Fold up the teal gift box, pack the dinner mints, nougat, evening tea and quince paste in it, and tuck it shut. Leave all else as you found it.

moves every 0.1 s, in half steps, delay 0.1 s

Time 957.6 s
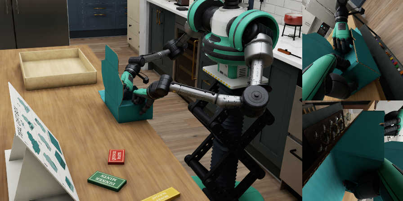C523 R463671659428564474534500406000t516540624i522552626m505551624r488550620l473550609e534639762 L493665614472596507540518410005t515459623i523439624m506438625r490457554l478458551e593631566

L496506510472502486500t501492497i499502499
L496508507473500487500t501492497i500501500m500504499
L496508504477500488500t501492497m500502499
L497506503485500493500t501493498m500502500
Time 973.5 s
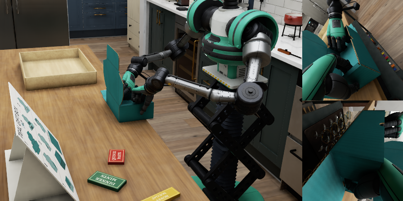C523 R464671660427564476532500405000t516540624i522553626m504552624r488550621l473550609e537640763 L494664615477597501537509408012t516463624i523436625m506435626r490457556l478458551e590629565

L496432501494500486500t500514500i500490500m500492499r500503504l500501503
L496432501495500483500t500511501i500492500m500495500r500504505l500501503
L497442500496500484500i500498500m500501500r500501505l501502504
L499462501496500490500i500503500m500504500r500500504
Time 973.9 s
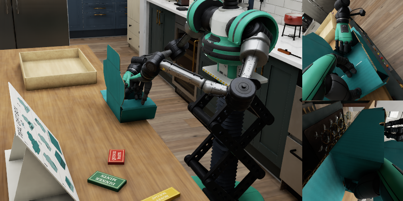C523 R465671660427564476532500405000t516540624i522553626m504552624r488550621l473550609e537640763 L493649615489599497537501407034t515476624i523425625m506428625r490460562l478460555e580624564

L500482500t500499500i500504500r500499503l501501503
Rt502530485 L500496500i500504500r500500502
Li500503500r500500502l500500502
hold
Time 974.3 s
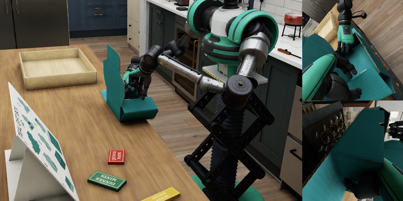C523 R465671660427564476532500405000t516540624i522553626m504552624r488550621l473550609e537640763 L493647615490599496538500407029t515475624i523430625m506432625r490460565l479461558e579623564

R503510500t503531484m500492496 L501500499506500500500t500503500i500497500m500496500
R503514500 L503500494513502502500
R503516500 L507500485521502504500e530502488
L512498477531500506500e543506486
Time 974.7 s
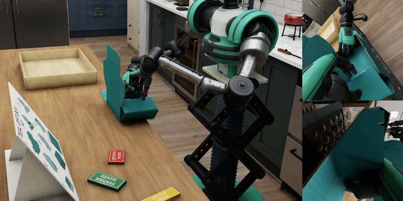C523 R465671660427564476532500405000t516540624i522552626m503551624r488550621l473550609e537640763 L494647614489599505536509407035t515478624i523428625m506428625r490460566l478461559e582623563

L514498475538500507500
L516500473541500507500
L514504472541500507500
L514508472541500507500
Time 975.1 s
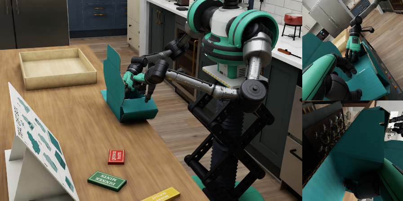C523 R465671660427564476532500405000t516540624i522552626m503551624r488550621l473550609e537640763 L497646610483594530536534413036t515478624i523427625m506428625r490460566l478461559e590626562

L516516473541500510500
Ri497478489l499500500 L514526475541498513500
L512532480537498514500
R501516501 L509534489532498513500
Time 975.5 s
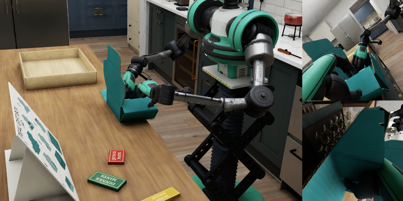C523 R465671660427564476532500405000t516540624i521552626m503551624r488550620l472550609e537640763 L501650605474577558531564430036t515478624i523427625m506428625r490460566l478461559e600634567

L500530506523500509500
L490520527511502503500
L483510542499504499500
L480504548489502497500
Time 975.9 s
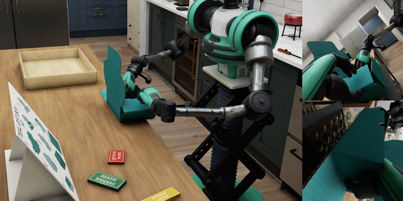C523 R465671660427564476532500405000t515540624i521553626m503551624r488550620l472550609e537640763 L499655610472570566528572436036t515478624i523427625m506428625r490460566l478461559e599639572

L481500546477498497500
L485502539469494497500
L490502530465492498500e502476476
L494506523462490501500t499499500e505472473
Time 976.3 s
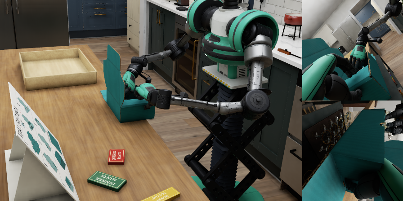C523 R465671660427564476532500405000t515540624i521553626m503551624r488550620l472550609e537640763 L496656617472582549532556424037t515479624i523427625m506428625r490460566l478461559e597636569

L494508517459490504500
L494508514459492504500
L494510511459492504500t500498500
Rt503531484m501492495l501499500 L496512507458494502500
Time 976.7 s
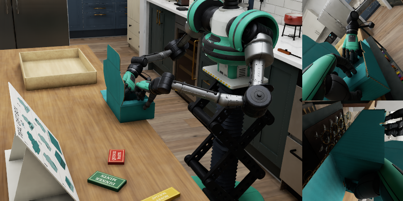C523 R465671660427564476532500405000t515540624i521552626m503551624r488550620l472550609e537640763 L495658619467593519536531412038t515480625i523427625m506428625r490460566l478461559e596631565

L497516503459496504500
L497520500460496505500t500497499
L499520499466496505500
L501518499474498505500t501500500i501501501
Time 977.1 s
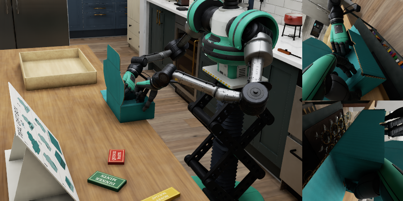C523 R465671660427564476532500405000t515540624i521552626m503551624r488550620l473550609e537640763 L495661619465593494538508408035t515478624i523427625m506428625r490460566l478461559e594629564

L501512499484500504500t500501500
Rm502491495l499499500
Lt500501500
hold
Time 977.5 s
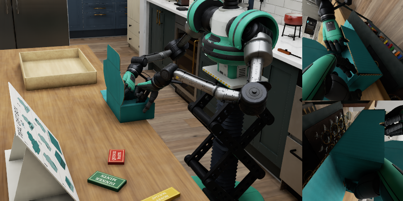C523 R465671660427564476532500405000t515540624i521552626m505551624r488550620l472550609e537640763 L495663618462591485539500408036t515478624i524427626m506428625r490460566l478461559e594629564

hold
Rm500492495r500499500l500499500 L496506499499500496500t500499500i499504499
L496510499497500491500t501494499i499506498m500503499r500500499
L494510497499500490500t501493499i499506499r500500497l501499498
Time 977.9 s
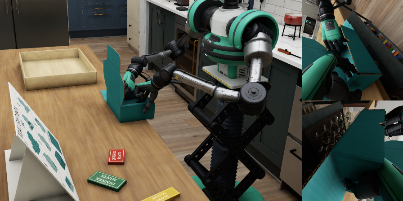C523 R465671660427564476532500405000t515540624i521552626m505552624r487551621l471549609e537640763 L495664618465592484539499408033t515477624i523430625m506428625r490460566l478461559e592629564

Rr501497499 L496510496500500489500
L496508496500500492500t500497500i500503500m500501500
L494506494501500493500t500498500i500503500m500502500l500500499
L494504494503500494500i500503500
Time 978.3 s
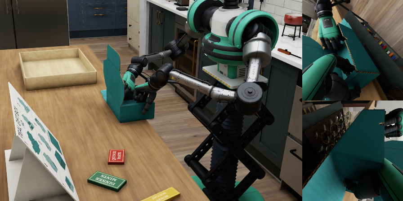C523 R465671660427564476532500405000t515540624i521552626m505552624r488550621l471549609e537640763 L495665617471595485538497408024t516471623i523433625m506431624r490460563l479460557e590629565

L493502493503500494500t500497500i500504500m500503500
L494500494503500492500t500495499i500505499m500503500r500499499
L496500493504498490500t500494499i499506499m500504500
Rm500492496l501498499 L497500494503498492500t500494498i499507498m500504499l500500499
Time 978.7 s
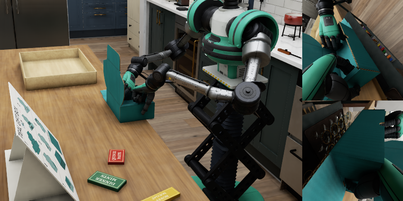C523 R465671660427564476532500405000t515540624i521552626m505552624r488550621l471549609e537640763 L494666616477596487539497408017t516466623i524434625m506434624r490459562l479460556e588629565

L499500496503500492500t500494499i499508499m500504499r500500499
L499500496t500494499m500504499
Lt500493498i499507498m500505499r500500499
L500500497504500501500t500492498i499508498m500505499l501499499
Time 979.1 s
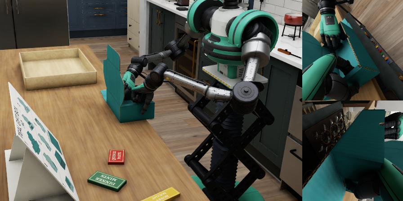C523 R465671660427564476532501405000t515540624i521552626m505552624r488550621l472549609e537640763 L494665616480597488538497408009t516463622i523439625m506438624r490459561l478460556e586629566

L500500497511500503500t500491497i499508498m500506499
L500500497516500504500t501490497i499508498r500500499
L499498496517500506500t501488496i499508498m500506498l500500499
L499498496518500507500t501486495i499509497m500507497r500500499
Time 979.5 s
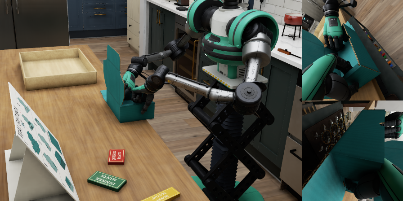C523 R465671660427564476532501405000t515540624i521552626m505552624r488550621l472549609e537640763 L494665616477597498538507408005t516461622i523442625m506440624r490458560l479460554e590630565

L500498497517498509500t501485494i499510497m499508497
L500498497518498507500t501484494r500500499
L500498497518500507500t502483493i498511496m499509496l500500499
L499498496518500507500t502481492i498512496m500511495r500500499
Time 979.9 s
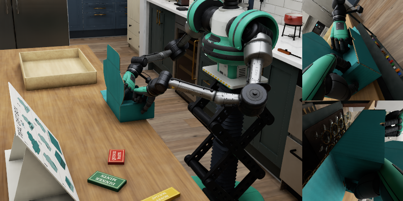C523 R465671660427564476532500405000t515540624i521552626m505551624r488550621l472549609e537640763 L495665616471595510538521410004t516460622i524442625m506440625r490458559l478460554e595631565

L500498497517500506500t502480491r500500499
L500498497514500506500t503480491i497513495m499512494l500499499
L499498499513500504500t503479491i497514494m499513493r500500498
L499498499508500503500
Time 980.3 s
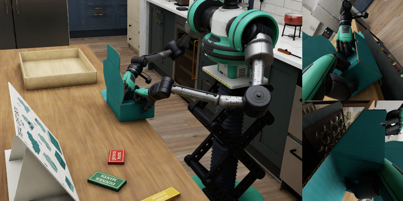C523 R465671660427564476532500405000t515540624i521553626m505551624r488550621l472549609e537640763 L495664615467592519536531412003t516460622i524442626m506440625r490458559l478459553e597632566

Lt503478490i497515494m499515493r500499499
Lt504477489i496515493m499515492l501500499
Lt504476488i496516493m499516491r500499499
hold
Lt504474487i496517492m499517490
L497498500500500500500t503480491i497513494m500513493
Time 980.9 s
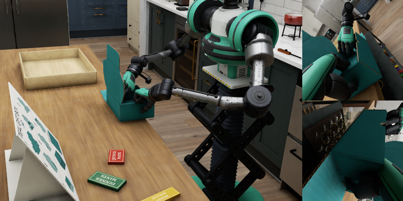C523 R465671660427564476532500405000t515540624i521553626m505551624r488550621l472549609e537640763 L495664615467592522536534413003t515459622i524442626m506440625r490457557l479459551e598633566

L497498503490500498500t501493497i499505498m500505498
L497498506480500494500t500501500i501500500m499500500
L497498506472500491500t500501500i500499500m499499500
L497498506466498491500t500501500i500498500m499498500
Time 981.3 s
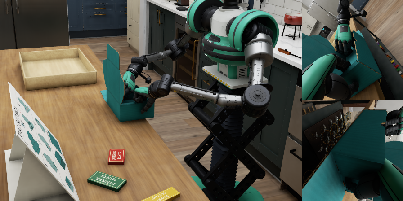C523 R465671660427564476532500405000t515540624i521553626m505551624r488550621l472548609e537640763 L494664616470595509537520409007t516462622i524440626m506439626r490457557l479459551e595631565

L497496506466498491500t500501500m500498500
Rt504530485i498478490r500498499l502499500 L496498507465500490500
L496500507465500487500t500500499m500499499
L497500506468498484500m500500499
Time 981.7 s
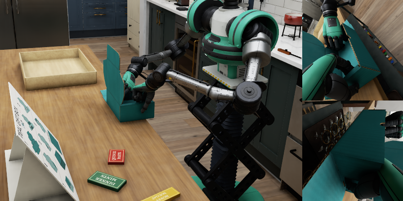C523 R465671660427564476532500405000t516540624i521552626m505551624r488550621l472549609e537640763 L494664616478596483538493408012t516464622i525437626m506436626r490457557l479459551e586628565

L496502504469498483500i500502499m500501500
L496504504469500483500
Ri497480490l500499499 L496504504472500483500t500498500
L496506504476498484500i499503499
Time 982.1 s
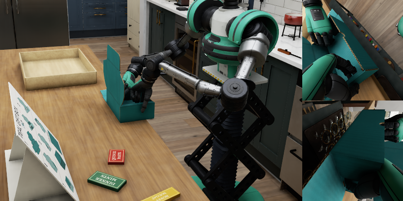C523 R465671660427564476532501405000t516540624i522552626m505551624r488550621l472549609e537640763 L494664616488593464537471412012t516464622i525437626m506437626r490457557l479459551e577627568

L497514503485498490500i499503499
Ri496481491 L500520500493500496500t500497499
L500520500
L499516499
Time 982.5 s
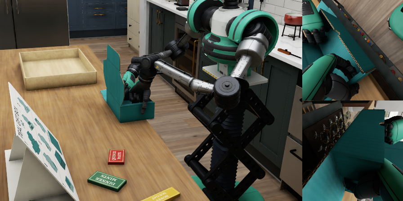C523 R465671660426563475532500405000t517540624i523552626m505551624r488550621l472549609e537640763 L494667616494589455535460415011t515464622i524439625m506437626r490457557l479459551e572627571

L499512499497500500500t500496499
hold
Li500502500
Lt499505502i499500500m500503500r500503509l500502508
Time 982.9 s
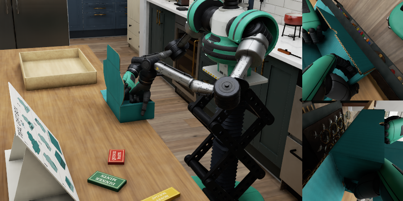C523 R465671660426563475532500405000t517540624i523552626m505551624r488550621l472549609e537640763 L494668616494589454536459416010t515464622i524439625m506437626r490457557l479459551e572627572

Lt500507502i500499500m500506500
hold
Lt501495499i500503499m500503498
Lt502480494i498510497m499509495r500499498l500500498
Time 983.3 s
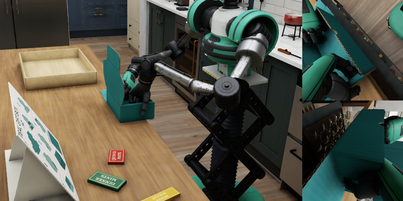C523 R465671660426563475532500405000t517540624i523552626m505551624r488550621l472549609e537640763 L494669616494589454535459416014t515468624i524439625m506440626r490460565l479461559e572627572

Lt503469487i497515495m499514492r500500497l501500497
Lt503472487i497516494m499517491r500500497
Lt503474488i498517494m499518491r500500497l501499498
L499500499499500499500r500500497l501500498
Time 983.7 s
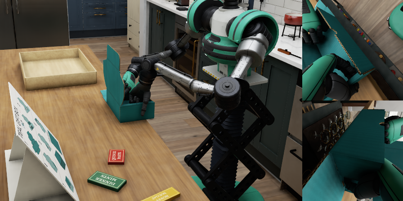C523 R465671660426563475532500405000t517540624i523552626m505551624r488550621l472549609e537640763 L494669616494589455535460415007t516462622i523441625m506440625r490460562l479461556e572627572

Lr500500497l500500498
Lr500500497l500500498
Rt501530485r500497499l501499500 Lt502480491i497512495m500513493
Lt500493498i499504499m500504498r500500501l501500500
L499500499t500501500i500499500m500499500l500500501
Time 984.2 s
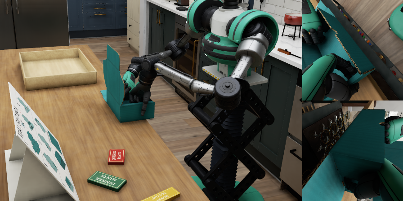C523 R465671660426563475532500405000t517540624i523552626m505551624r487550621l473549609e537640763 L494669616494590456535461415007t516463623i524441625m506440625r491460559l479460553e572627571

L497494500500500500500m499499500
L497484500501500501500t500501500l500500501
L499478501508500503500i500501500
L500476500514500506500
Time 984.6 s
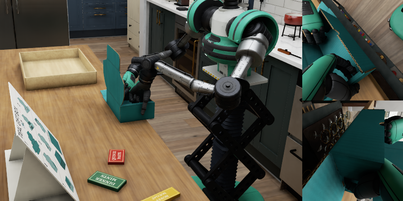C523 R465671660426563475532500405000t517540624i524552626m505551624r487550621l473549609e537640763 L494666616493591459536464414011t516465623i525438626m505439625r491460560l479460555e573627571

L500482497520500509500
L500490494524500510500i500502499
Rr501496498l501498499 L500502494521500507500t499498499
L500508494513500504500i499503498
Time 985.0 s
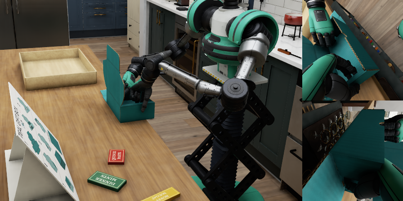C523 R465671660426563475532500405000t517540624i524552626m505551624r487550621l473549609e537640763 L494664616487595473537480410011t516465623i525438625m505439625r491460560l479460555e579627568

L499506496506498503500t500499500
L499504499
L499502499500500500500t500503501i499500500m501501499r499500506l500501505
Lt500497499i499502500m501504498r499500504l500500503
